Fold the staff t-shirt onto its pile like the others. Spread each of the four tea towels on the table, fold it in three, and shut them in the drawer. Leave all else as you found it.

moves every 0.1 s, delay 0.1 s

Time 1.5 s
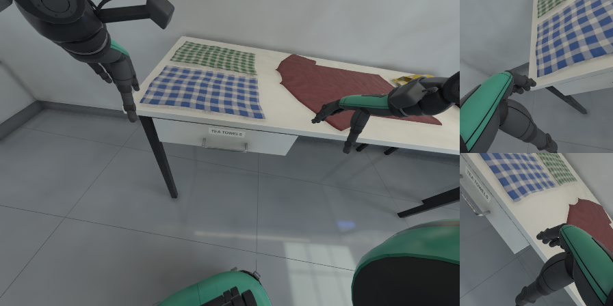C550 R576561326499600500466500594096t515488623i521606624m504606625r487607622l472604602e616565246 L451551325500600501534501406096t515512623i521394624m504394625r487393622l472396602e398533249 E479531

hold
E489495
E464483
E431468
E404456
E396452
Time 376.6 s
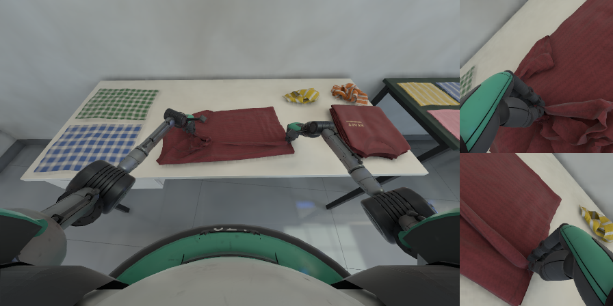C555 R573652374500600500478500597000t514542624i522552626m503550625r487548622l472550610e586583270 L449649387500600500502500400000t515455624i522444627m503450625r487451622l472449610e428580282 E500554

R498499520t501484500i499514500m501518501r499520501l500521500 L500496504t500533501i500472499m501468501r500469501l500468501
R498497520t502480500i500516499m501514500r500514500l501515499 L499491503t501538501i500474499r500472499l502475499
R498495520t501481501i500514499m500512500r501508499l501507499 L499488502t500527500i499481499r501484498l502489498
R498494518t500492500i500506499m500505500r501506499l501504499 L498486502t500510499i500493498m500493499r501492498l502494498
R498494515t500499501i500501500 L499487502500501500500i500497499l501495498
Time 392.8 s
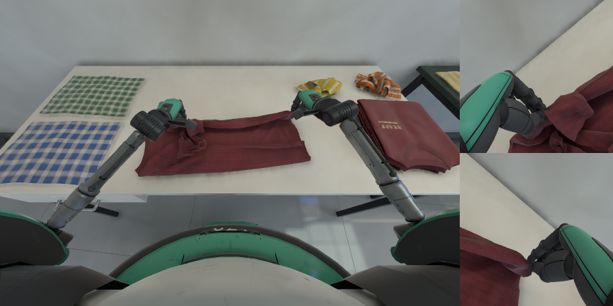C559 R565611367496593536490464593000t514542624i521552626m503551625r488547622l473549609e598584248 L452610355502593536496536407000t515464623i522453625m505453625r488453622l472451610e401586246 E500554

R501503494501500500500 L500503494501499500500
R502508488502500500500 L500506489502498500500
R502512484502500501500 L501509484502497500500
R503515481503500501500 L501513481503497500500
R503516480503500500500 L500514480503497500500e500503477
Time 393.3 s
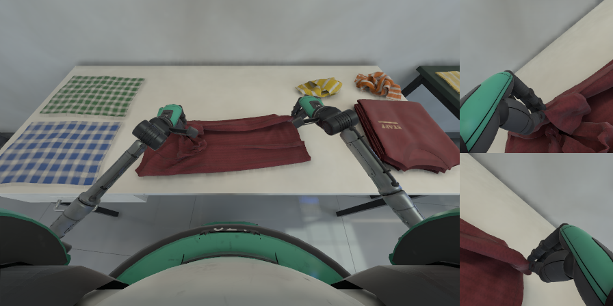C559 R566615361496592539490461592000t514542624i521552626m503551625r488547622l473549609e599585240 L452613349501592539499539408000t515464623i522453625m505453625r488453622l472451610e402588239 E500554

R503520480503500500500 L500515481503498500500
R502520482 L500515482
R502520484502500500500 L501516484502500500500
R502518487502500500500 L501514486
R501515490 L501511490501500500500
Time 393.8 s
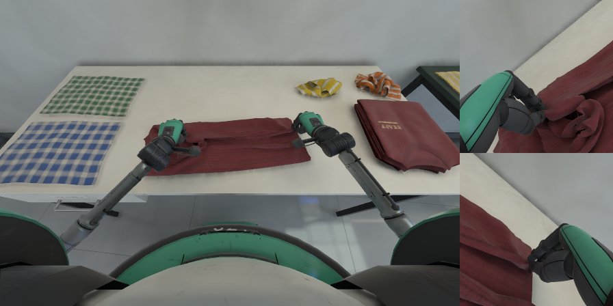C559 R567624353496590542490457590000t514542624i521552626m503551625r488547622l473549609e598586231 L453620342500591542500542409000t515464623i522453625m505453625r488453622l472451610e402588230 E500554

R501509494 L500506494501500500500
R500504498 L500503497
hold
R500500500 L500500500
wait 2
Rt505528486i498484492m501494496r499503500l499503501 Lt504473488i497513493m499505497r499497500l499497500
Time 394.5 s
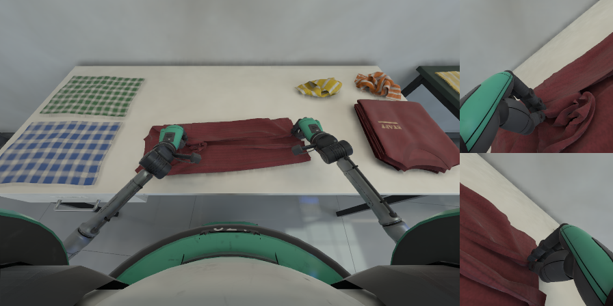C559 R567628350496590543490457590000t514542624i521552626m503551625r488547622l473549609e597587228 L453623339500590543500543410000t515464623i522453625m505453625r488453622l472451610e403589226 E500554

Rt503508495i499499498m501506499r499511501l498510501 Lt502490496i499497499m499492500r499489501l498487501
Rt501487500i500514500m501511500r499523502l499521501 Lt500508501i500483501m499478503r499477502l499481500
Rt501481501i497518500m501515500r500516500l500517500 Lt500514502i498483501m500482501r500484500l500481500
Rt501479502i498517499m500515501r501508499l501510499 Lt500517502i498481500m500487499r501492499l502489499
Rt500490501i499508500m500509501r501504499l501505499 Lt500509501i499491500m500494499r501496498l501495499
